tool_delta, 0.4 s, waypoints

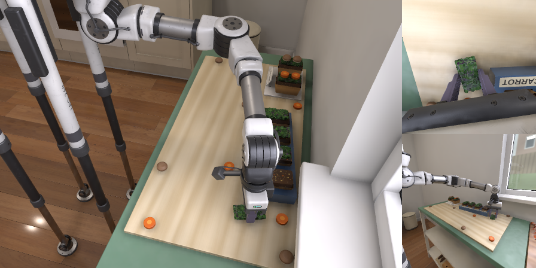R 122 716 432, 1 100 -1, -2 1 100, 39. Base. Camera 1545, 0 71 70, 100 0 0

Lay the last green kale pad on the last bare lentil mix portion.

R490511431499500507499 B500500500
